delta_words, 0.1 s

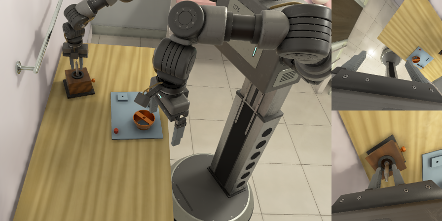R -305 1059 1285, 0 100 0, 100 0 6, 29. L 70 641 580, 0 100 0, -48 0 88, 110. Base. Camera 1194, 8 71 70, 99 -11 0

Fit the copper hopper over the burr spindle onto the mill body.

R right 1 tipaway 0 open 1 L right 0 B500500500
